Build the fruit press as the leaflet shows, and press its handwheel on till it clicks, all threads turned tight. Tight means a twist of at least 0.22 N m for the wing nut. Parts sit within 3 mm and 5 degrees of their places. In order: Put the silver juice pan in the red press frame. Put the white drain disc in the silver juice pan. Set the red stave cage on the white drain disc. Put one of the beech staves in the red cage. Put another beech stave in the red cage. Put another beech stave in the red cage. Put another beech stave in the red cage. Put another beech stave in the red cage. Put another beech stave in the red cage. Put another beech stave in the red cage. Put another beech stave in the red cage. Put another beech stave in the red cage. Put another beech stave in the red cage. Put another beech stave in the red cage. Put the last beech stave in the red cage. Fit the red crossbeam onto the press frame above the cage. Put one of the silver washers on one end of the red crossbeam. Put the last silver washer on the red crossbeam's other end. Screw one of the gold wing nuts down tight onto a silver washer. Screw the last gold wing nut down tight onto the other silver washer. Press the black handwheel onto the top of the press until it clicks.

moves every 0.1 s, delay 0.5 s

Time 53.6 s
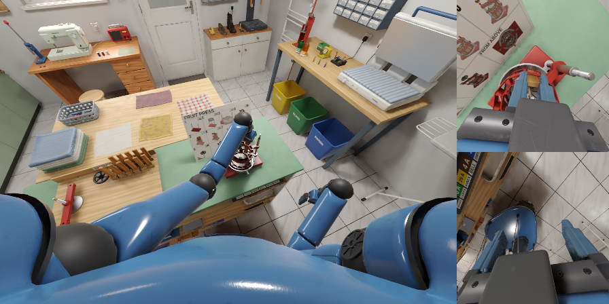C555 R596691302500600500594500465094e546653243 L523672387521594528581500441021e472629302

hold
hold
L500489500
L499480500
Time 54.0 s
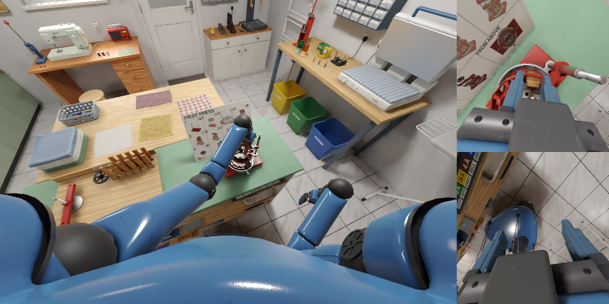C555 R596691302500600500594500465094e546653243 L523674388521594528581500441031e472629302

L495479500499498501500
L488483500497496501500
L475487502494491502500
L462492502491486504500
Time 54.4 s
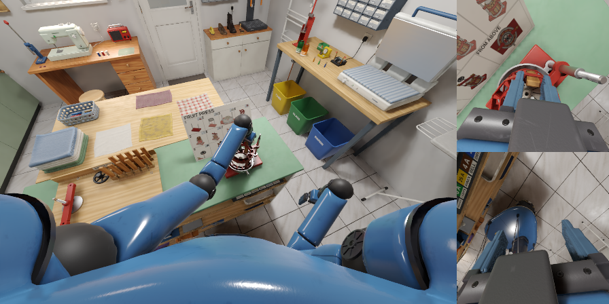C555 R596691302500600500594500465094e546653243 L523672387521594528581500441031e472629302

L447498503489482506500
L437502503487478507500
L433505502487476507500
L433506500488477506500
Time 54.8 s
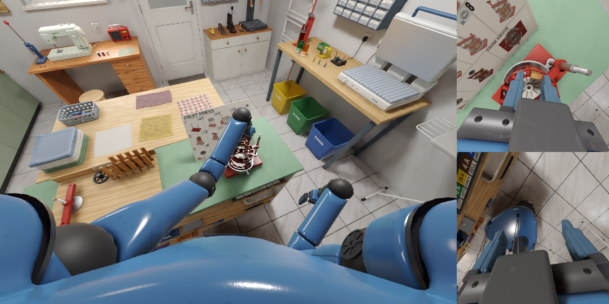C555 R596691302500600500594500465094e546653244 L517665388517595525585499447031e471628305

L432506499490477506500
L432506498492476506500
L433505496494476505500
L433504494495477505500
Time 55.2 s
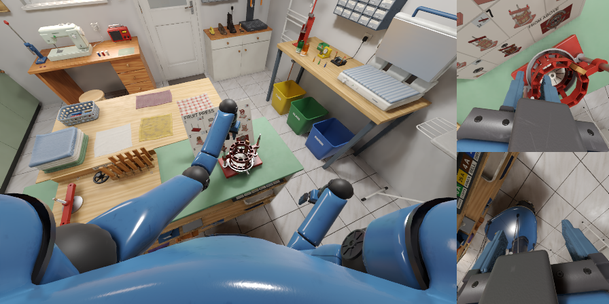C555 R596691302500600500594500465094e546653243 L492665389503599510597500476031e464626310

L434504493496477505500
L434504492497476506497
L435504491498476506500
L435504490498476505500
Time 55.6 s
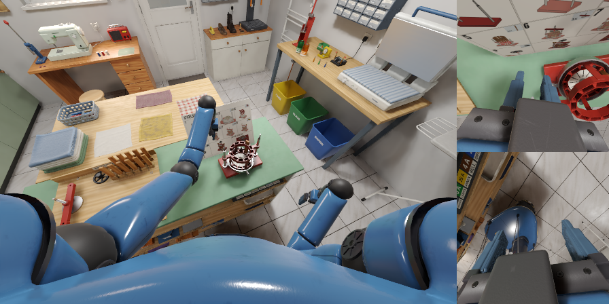C555 R596691302500600500594500465094e546653243 L462668388494600496599507512031e452625313

L435502488498476505500
L435501487498476506500
L436500485499476506500
L436499483500476506500
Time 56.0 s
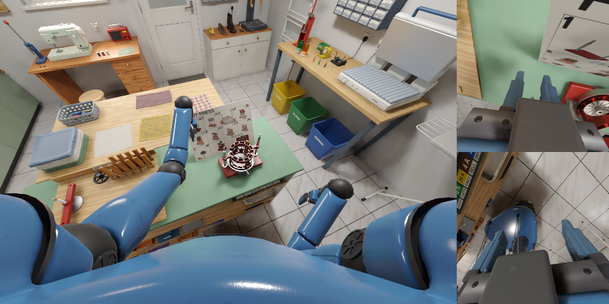C555 R596691302500600500594500465094e546653243 L433669385489599488588515546031e441626313

L437498481501476506500
L437497479501476507500
L438497477502476508500
L439496476504477508500
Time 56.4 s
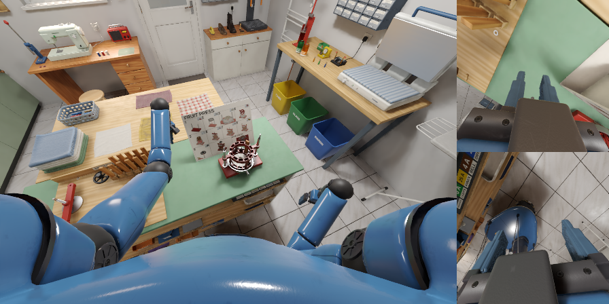C555 R596691302500600500594500465094e546653243 L404670379487597481564523574028e428625313

L440496475506477509500
L440496474507477510500
L440497473508478510500
L440498472509478511500
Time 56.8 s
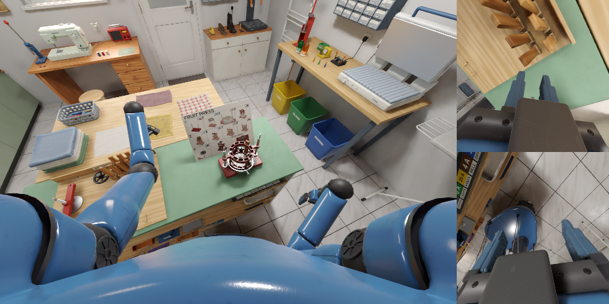C555 R596691302500600500594500465094e546653243 L376669370485596478530526592028e416624310

L444502473509479511500
L451507476509482511500
L467515483507488508500
L482521491504493505500
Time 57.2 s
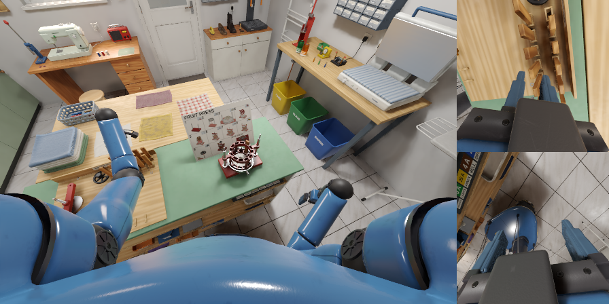C555 R596691302500600500594500465094e546653243 L350668359479596482493517598028e405625304

L493522497
L499518499
L501511500500500500500
hold
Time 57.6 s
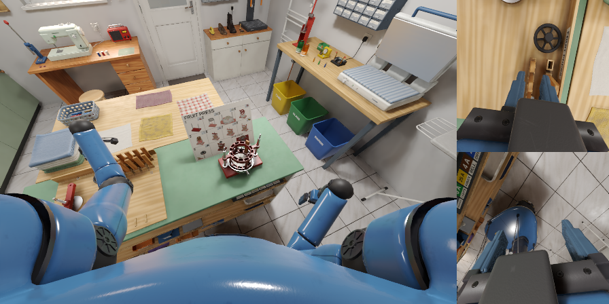C555 R596691302500600500594500465094e546653244 L329671349470594487465502594028e399627297

hold
hold
L500500500500500500472
hold
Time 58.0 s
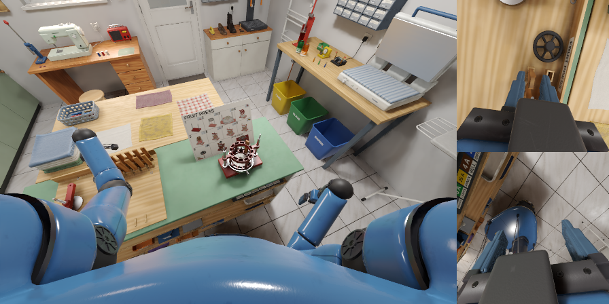C555 R596691302500600500594500465094e546653243 L327679348468594487463500593028e399628296

hold
hold
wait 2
L500494500
L500484500
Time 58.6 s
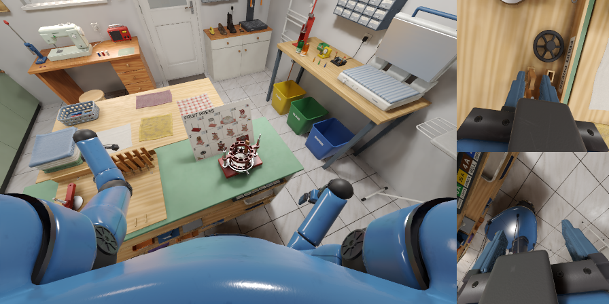C555 R596691302500600500594500465094e546653243 L327679348468594487463500593020e399627296

L500473500500501501500
L499463501500501502500
L500453506502503504500
L503445512504507506500
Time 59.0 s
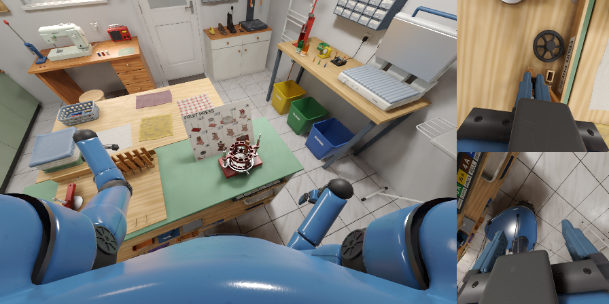C555 R596691302500600500594500465094e546653243 L327679348468594487463500593009e399627296

L512446515504510505500
L524454517503512502500
L537466519500515499500
L549480522498519498500
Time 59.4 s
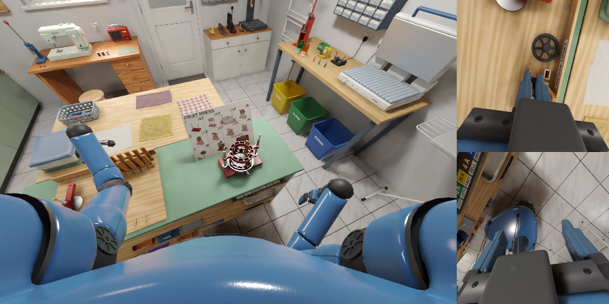C555 R596691302500600500594500465094e546653243 L327666348466593488464499593009e399627297

L556491524498522498500
L559496524499524499500
L560498523499525500500
L560499522500526501500
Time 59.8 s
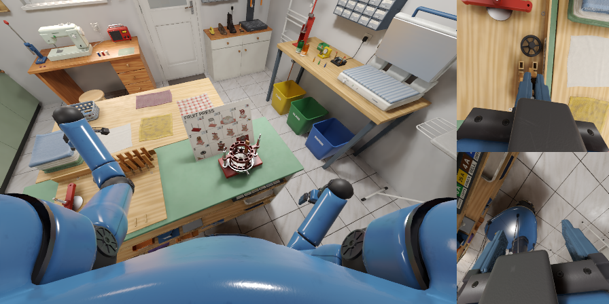C555 R596691302500600500594500465094e546653243 L334644355460592500480492598009e403627300

L561498521500527501500
L562498519500528501500
L562498517501528502500
L562498516501528502500
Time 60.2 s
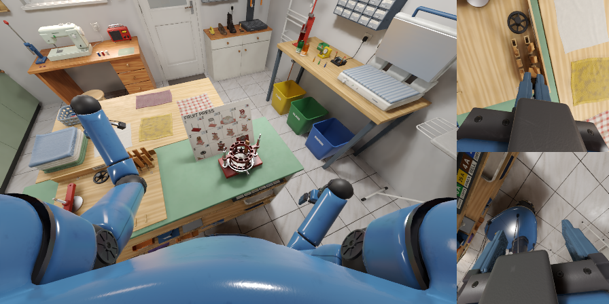C555 R596691302500600500594500465094e546653243 L359640365463592511514494599009e414631301

L563498514500528502500
L563497512499528502500
L564498511499529502500
L564499510499529501500
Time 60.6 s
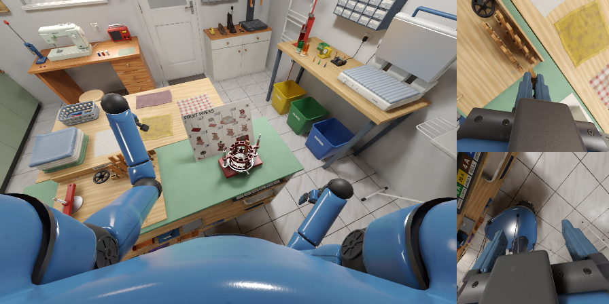C555 R596691302500600500594500465094e546653243 L386639374468591525553495584009e426636300

L564500508499528501500
L565501506498527501500
L565502504497527501500
L565502503497527501500
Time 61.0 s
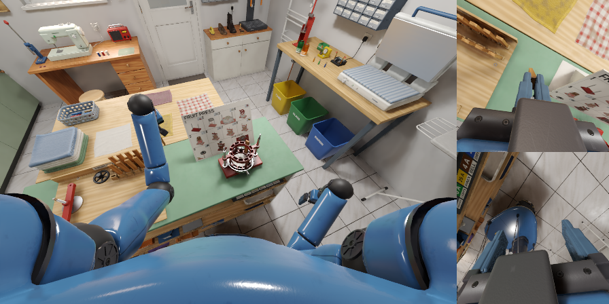C555 R596691302500600500594500465094e546653243 L414638380478590537584498554009e436638299

L565502502497526501500
L565503501497526500500
L564504500497525500500
L564505500498524500500
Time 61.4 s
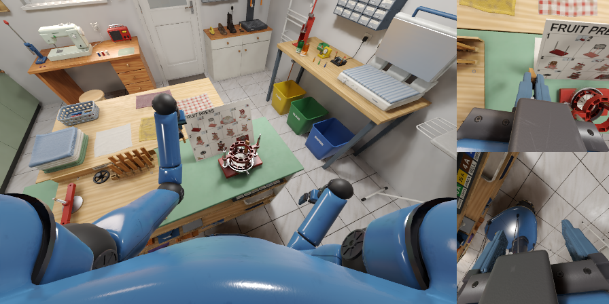C555 R596691302500600500594500465094e546653243 L443638383493591541599501515009e445637300

L561506500498521499500
L554506500499518498500
L542505500499514499500
L528505500499510499500
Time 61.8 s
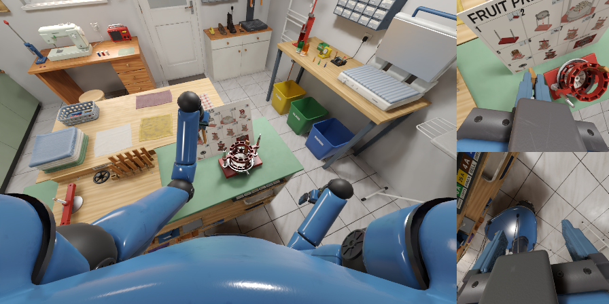C555 R596691302500600500594500465094e546653243 L471640384507593536597502475009e455635302

L516503500499506499500
hold
hold
L499500500
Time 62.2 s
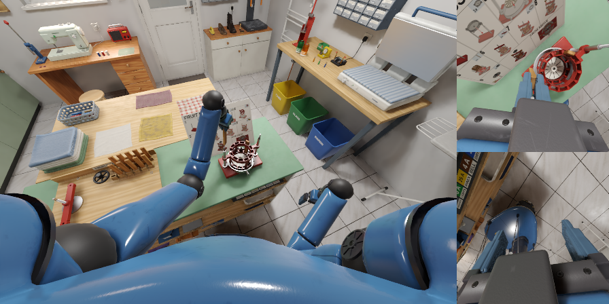C555 R596691302500600500594500465094e546653243 L496642384518594530585501447009e463631304

hold
L500503500
L499509501
L499515501
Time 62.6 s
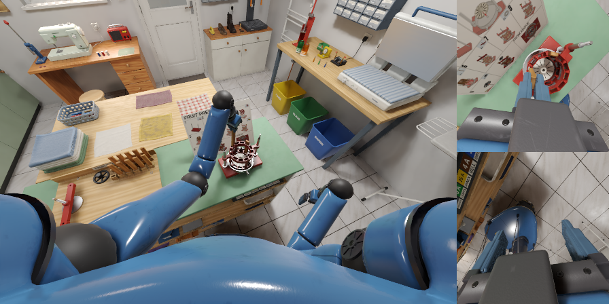C555 R596691302500600500594500465094e546653243 L503643384521594527580500440009e465630305

L499517500
L499522500501500500500
L499529500
L500533499
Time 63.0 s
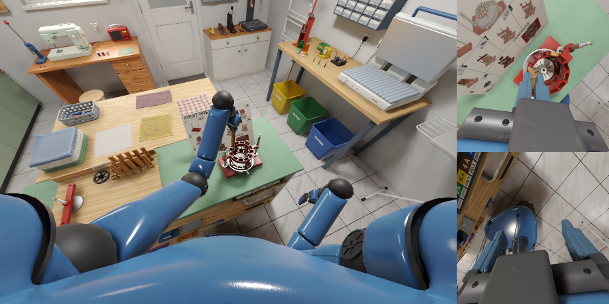C555 R596691302500600500594500465094e546653243 L503645384521594527580500440009e464630304

L500533499
L500529500
L499522500
L499516500
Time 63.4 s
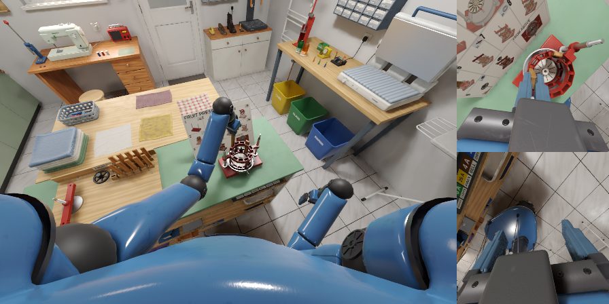C555 R596691302500600500594500465094e546653243 L502654384521594527580500440009e463634301

L500514500
L500511500500500500510
hold
hold
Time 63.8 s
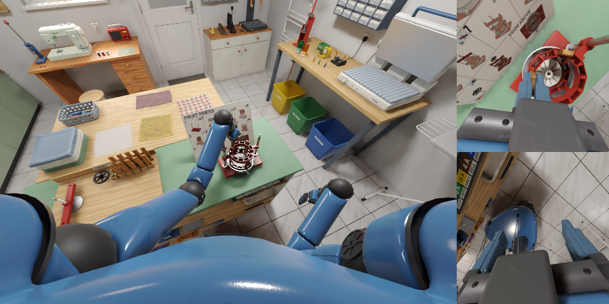C555 R596691302500600500594500465094e546653243 L502667384520594528580500440009e461637297

hold
hold
hold
hold
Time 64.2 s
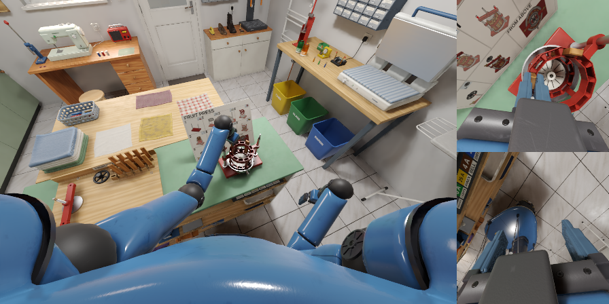C555 R596691302500600500594500465094e546653243 L502673384521594528580500440009e461637296

hold
hold
hold
hold
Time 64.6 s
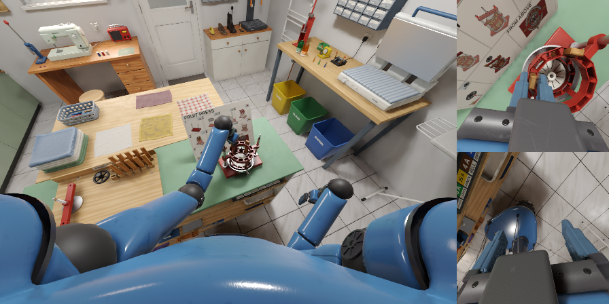C555 R596691302500600500594500465094e546653243 L502673384521594528580500440019e461637296

hold
hold
hold
hold
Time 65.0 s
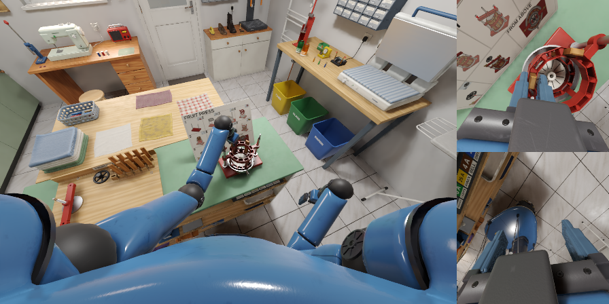C555 R596691302500600500594500465094e546653243 L502673384521594528580500440019e461637296

L500491500
L499483500
L494481500
L487484499500501501500
L477487499499503501500
L466491498499504501503
L453495498499506501500
L443497498498507502500
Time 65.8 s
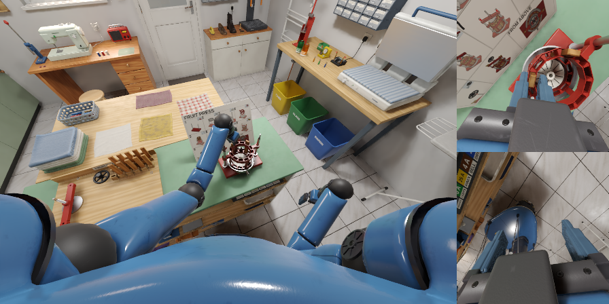C555 R596691302500600500594500465094e546653243 L502668384521594528580500440019e461637297

L439499498498507502500
L439501498498507502500
L439502498498508502500
L439502498499508502503
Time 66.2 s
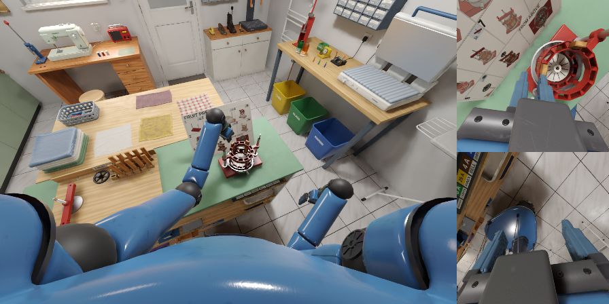C555 R596691302500600500594500465094e545653243 L492663384521594526578500438019e457637298

L439503498499507503500
L439503498498507503500
L439502498498507502500
L439502498499507502503
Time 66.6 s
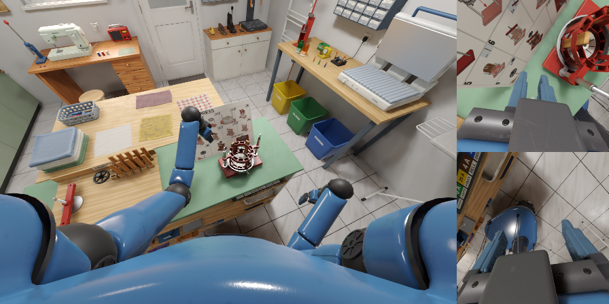C555 R596691302500600500594500465094e546653243 L463663383521596521570500428022e444639298

L439502498499508503500
L439502497498508503500
L439502498498507502500
L439503498499507502500
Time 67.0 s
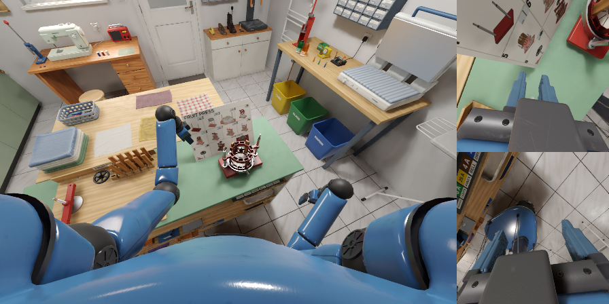C555 R596691302500600500594500465094e546653243 L436664382520597516561501421025e433637300

L439504498499507503500
L440506498499507503500
L446509498499506502500
L455513498499505502500
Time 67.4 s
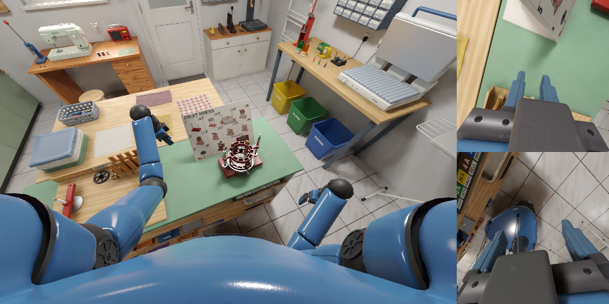C555 R596691302500600500594500465094e546653243 L413665381519597513552501415028e424634302

L471519499500504502500
L486522500
L495521500
L499517501500500501500
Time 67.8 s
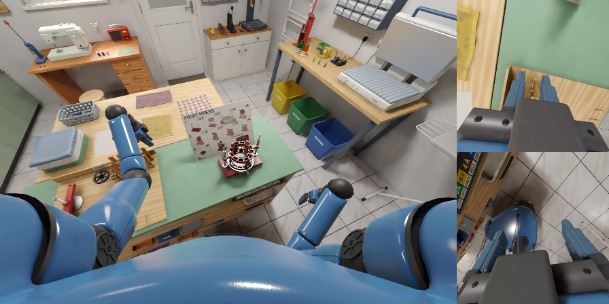C555 R596691302500600500594500465094e546653243 L383668380518598508542500409028e409624307

L501510501
hold
hold
hold
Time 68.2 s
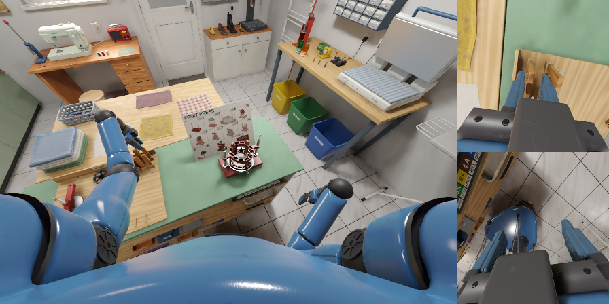C555 R596691302500600500594500465094e546653243 L372676380517598507537500407028e404620308

L500499499500500500472
hold
L500500500
hold
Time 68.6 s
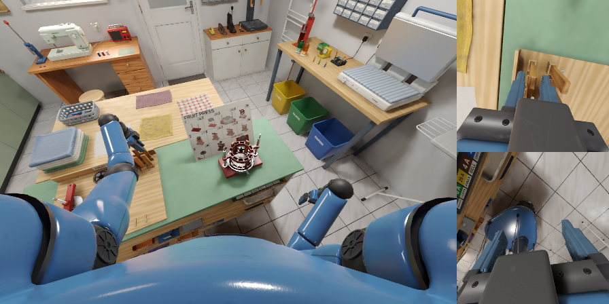C555 R596691302500600500594500465094e546653243 L372680380516599507537500407028e404620308

hold
hold
L500494500
L500485500
L501476500
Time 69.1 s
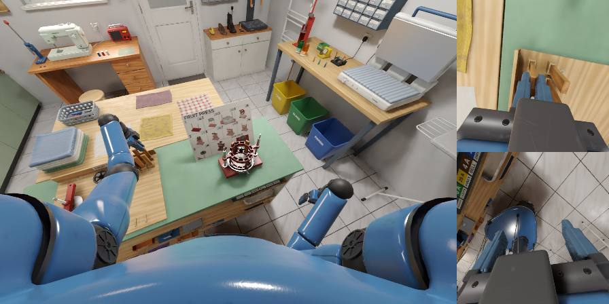C555 R596691302500600500594500465094e546653243 L372680380516599507537500407009e404620308

L503470500
L511473500499499499500
L522481500497497499500
L535490501496496498500
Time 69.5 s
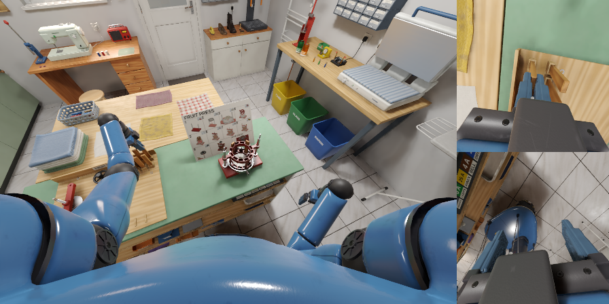C555 R596691302500600500594500465094e546653243 L372677380516599507537500407009e405620308

L549498503495496497500
L558505504494496496500
L562508504493497495500
L564510503493497494500
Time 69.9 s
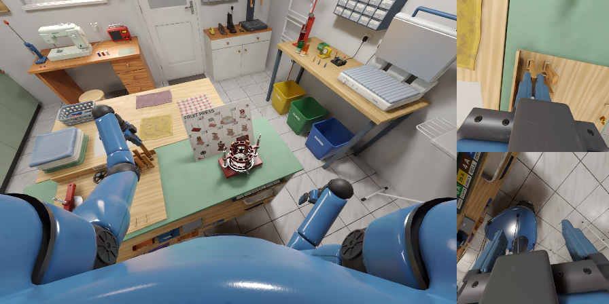C555 R596691302500600500594500465094e546653244 L377666380516599505539498408009e407621309

L564510502492497494500
L564508501492498493500
L564504501492499493500
L563498505495500496500
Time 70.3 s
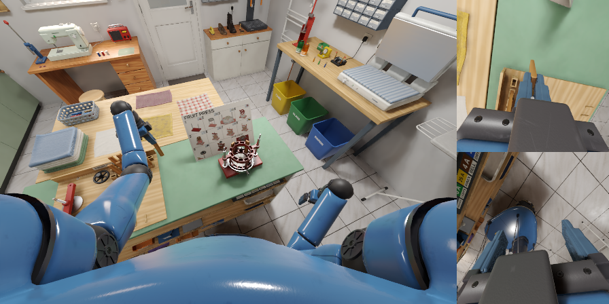C555 R596691302500600500594500465094e546653243 L400667382521598498544488411009e417625310

L561491510499501500500
L558484513504503504500
L556478515508504507500
L555475515510503508500
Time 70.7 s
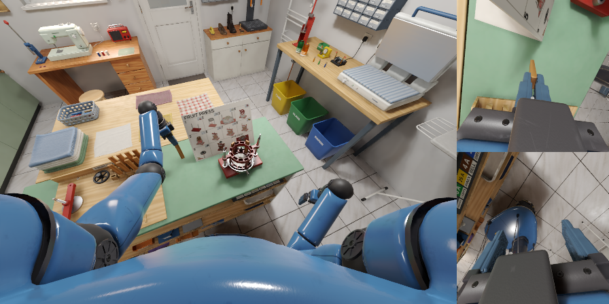C555 R596691302500600500594500465094e546653243 L429671382531594487545474415009e428626313

L554473513510503506500
L554472510510503504500
L555471508509502502500
L556472505509502500500
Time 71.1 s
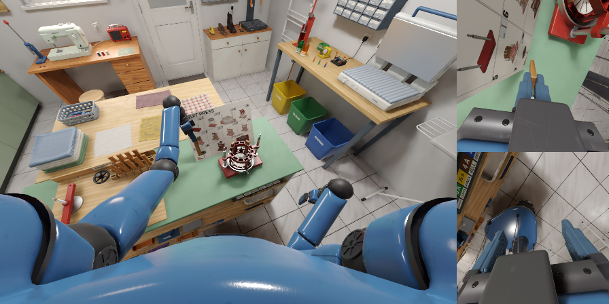C555 R596691302500600500594500465094e546653243 L455665388525596490543480412009e441624315

L557474501508501497500
L553480496505500497500
L545487492
L534495490499500501500
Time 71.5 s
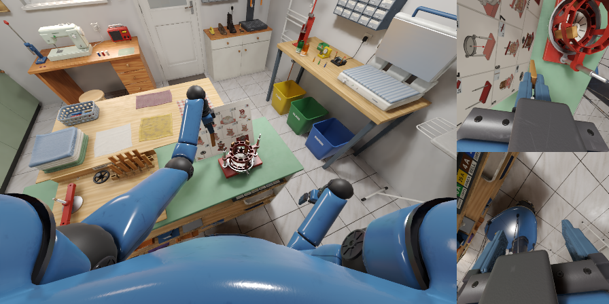C555 R596691302500600500594500465094e546653243 L479653393518598504541496409009e454622316

L523500491496500504500
L513502494496500504500
L505501497
hold
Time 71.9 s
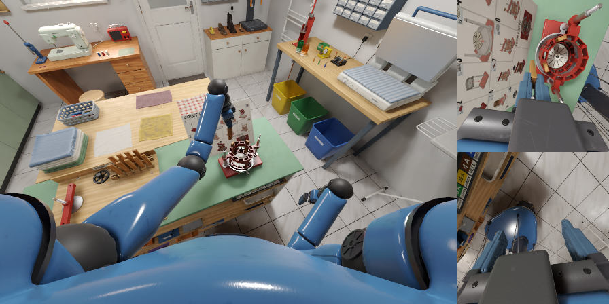C555 R596691302500600500594500465094e546653243 L500644392520597511540502408009e463620316

hold
hold
L498506499
L497513500499500500500
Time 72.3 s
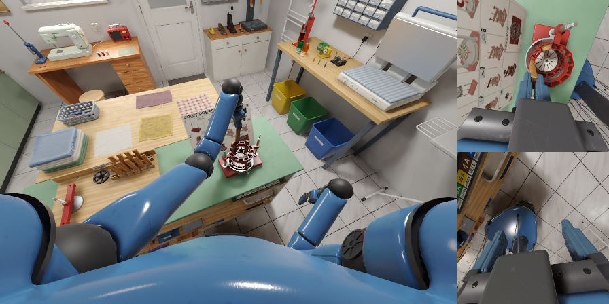C555 R596691302500600500594500465094e545653243 L509644388516599507540500408009e470616316

L498517500
L499519500
L500526499
L500531499
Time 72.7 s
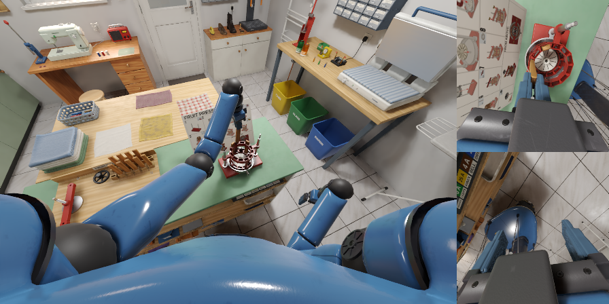C555 R596691302500600500594500465094e546653243 L508645388516598507540500408009e470617316

L500533499
L500532500
L500526500
L499520500
